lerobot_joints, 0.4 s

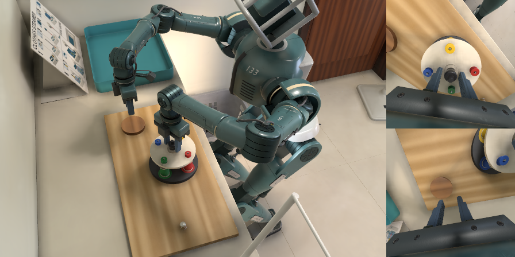R joints 108 10 -95 66 -73 95 -125, 528 -27 154, 1 0 -100, -2 100 0, 31. L joints 122 39 -112 108 -68 82 -88, 427 153 124, 1 -1 -100, -50 87 -1, 40. Torso joints 261. Base. Camera 602 914 1045, -21 -64 -74, -95 31 0
{"right_j1.pos": 107.8, "right_j2.pos": 10.2, "right_j3.pos": -95.3, "right_j4.pos": 66.4, "right_j5.pos": -73.4, "right_j6.pos": 94.9, "right_j7.pos": -124.8, "right_grip.pos": 28, "left_j1.pos": 121.7, "left_j2.pos": 39.2, "left_j3.pos": -111.6, "left_j4.pos": 107.6, "left_j5.pos": -67.6, "left_j6.pos": 81.8, "left_j7.pos": -87.6, "left_grip.pos": 36, "t1.pos": 261.4, "forward.pos": 0.0, "left.pos": 0.0, "turn_left.pos": 0.0}

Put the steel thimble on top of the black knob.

{"right_j1.pos": 107.8, "right_j2.pos": 10.1, "right_j3.pos": -95.3, "right_j4.pos": 66.4, "right_j5.pos": -73.4, "right_j6.pos": 94.9, "right_j7.pos": -124.8, "right_grip.pos": 28, "left_j1.pos": 124.2, "left_j2.pos": 39.7, "left_j3.pos": -109.3, "left_j4.pos": 105.0, "left_j5.pos": -64.3, "left_j6.pos": 86.8, "left_j7.pos": -89.7, "left_grip.pos": 36, "t1.pos": 261.4, "forward.pos": -0.2, "left.pos": 0.0, "turn_left.pos": 0.0}
